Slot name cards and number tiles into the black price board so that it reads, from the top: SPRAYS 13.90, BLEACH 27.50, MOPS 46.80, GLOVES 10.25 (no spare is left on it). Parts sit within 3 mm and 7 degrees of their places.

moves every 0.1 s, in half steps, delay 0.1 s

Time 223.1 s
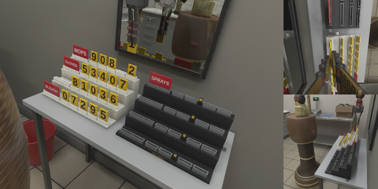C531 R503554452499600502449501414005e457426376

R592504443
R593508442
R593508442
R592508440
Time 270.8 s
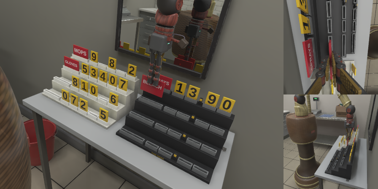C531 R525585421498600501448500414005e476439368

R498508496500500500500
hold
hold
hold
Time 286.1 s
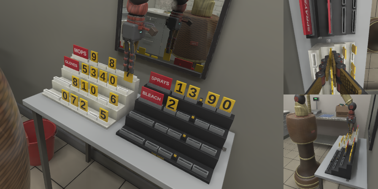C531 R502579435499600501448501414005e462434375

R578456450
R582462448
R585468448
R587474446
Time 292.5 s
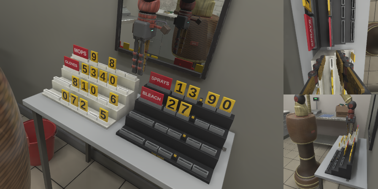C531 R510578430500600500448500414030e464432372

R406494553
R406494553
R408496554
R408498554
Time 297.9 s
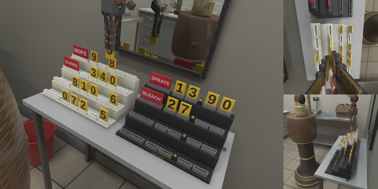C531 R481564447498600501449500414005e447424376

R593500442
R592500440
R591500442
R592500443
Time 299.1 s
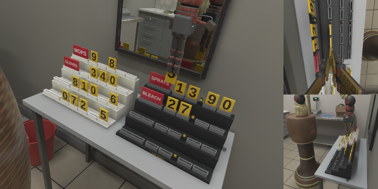C531 R539567412498600501448500414005e478430358

R591512442
R588522445
R584534449
R570552456
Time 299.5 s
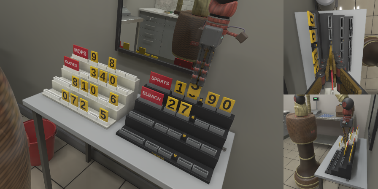C531 R562571399498600501448500414005e490437353

R555562463
R531562477
R514554491
R503538497
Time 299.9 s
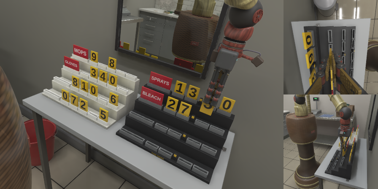C531 R573583392498600501448500414005e500449351

R496522499500500497500
R497506500
hold
hold
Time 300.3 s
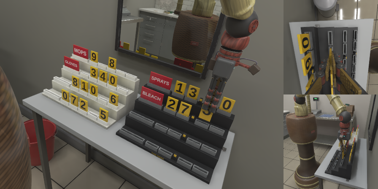C531 R573590392499600501448501414005e501453351

hold
hold
R494496503
hold
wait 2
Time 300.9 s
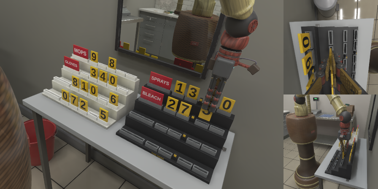C531 R573590392499600501448501414005e501453351

R497504497
R496512496
R496516499
R497514500
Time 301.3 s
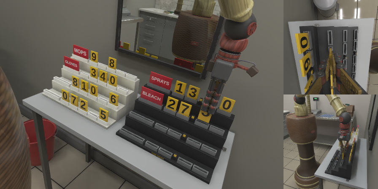C531 R573592392499600501448501414005e501454351

R497516500
R496518499
R497514497
R499510499
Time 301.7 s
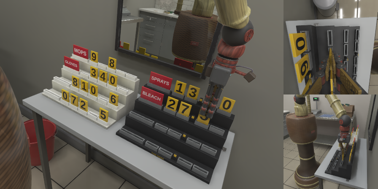C531 R573596392499600501448500414005e502458352

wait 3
R496498499500500500510
R496498499500500500508
hold
hold
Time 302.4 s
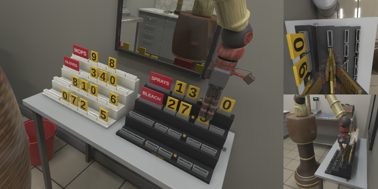C531 R573597392499600501448501414005e503459352

hold
hold
hold
hold
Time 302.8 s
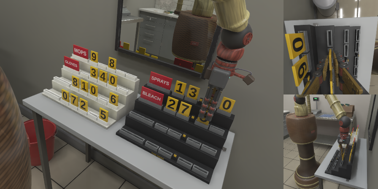C531 R573598392499600501448501414014e503459352

R497488500500500500516
R497476500
R489460506
R474442514
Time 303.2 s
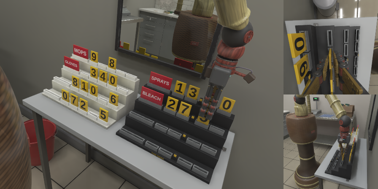C531 R573596392499600501448501414014e502457352

R453434528
R428440540
R412456550
R406466555
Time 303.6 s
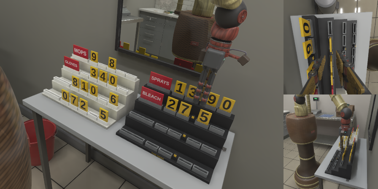C531 R566585396500600501448501414030e495446354

R406476555
R406484555
R405486554
R405490554
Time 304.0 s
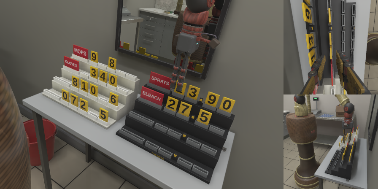C531 R543579410500600501448501414030e483437360

R405492554
R405494554
R405496554
R405498554
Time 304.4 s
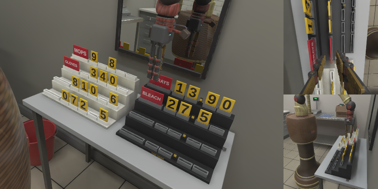C531 R525577421500600501448500414030e472433367

R406502553
R406504553
R410508551
R415512549
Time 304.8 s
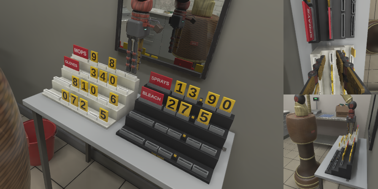C531 R504578433500600500448500414030e461432374

R427518542
R444524532
R464524519
R483520506
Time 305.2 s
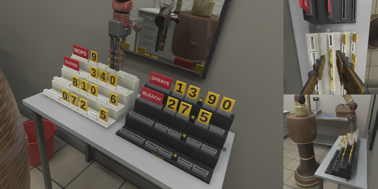C531 R486583445500600500448500414030e454435381

R493512499
hold
R500496497
hold
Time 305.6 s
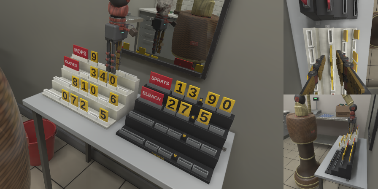C531 R483586446499600500448500414030e453437383

hold
hold
hold
R503496494
hold
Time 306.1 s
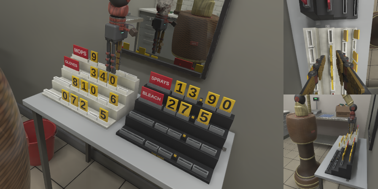C531 R483586446499600501448500414030e453437383

R501496496
hold
hold
R500506497
R500518497501500501500
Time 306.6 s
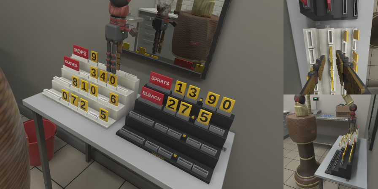C531 R484586446499600501448500414030e453437382

R500534497
R500542497500500500488
R498538496
R500522497
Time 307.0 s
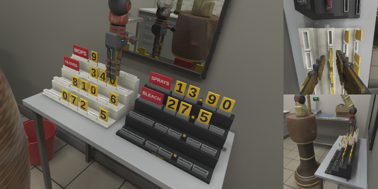C531 R484595446499600501449500414030e455442385

R500506497
hold
hold
hold
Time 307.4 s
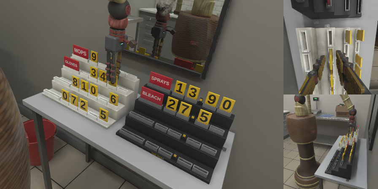C531 R484597446499600501448500414030e455445386

R500498497500500500473
hold
hold
hold
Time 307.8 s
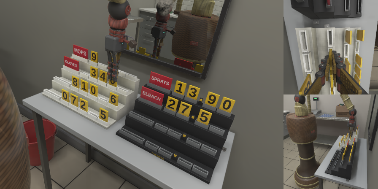C531 R484597446499600501448500414005e455445386

hold
hold
hold
R500490497
R500478497
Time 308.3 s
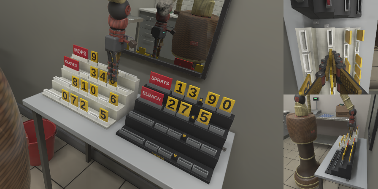C531 R484597446499600501448500414005e455445386

R504462496
R507446493
R522436482
R545430471
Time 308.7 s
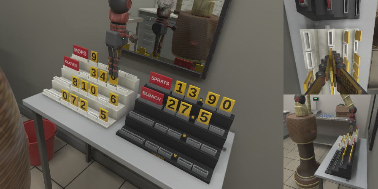C531 R484590445499600501449500414005e454440383

R567438456
R581448449
R588460445
R589468446
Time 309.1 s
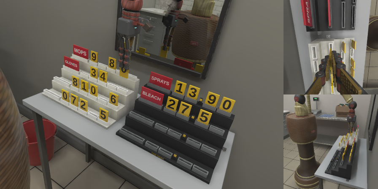C531 R495579439499600501449501414005e459431375

R589474443
R591478442
R591480442
R593482442
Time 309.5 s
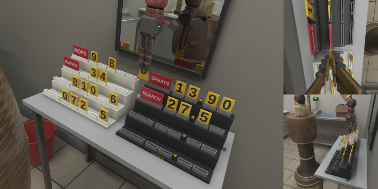C531 R517572425498600501449500414005e469429366

R593484442
R592488443
R592488443
R593488442
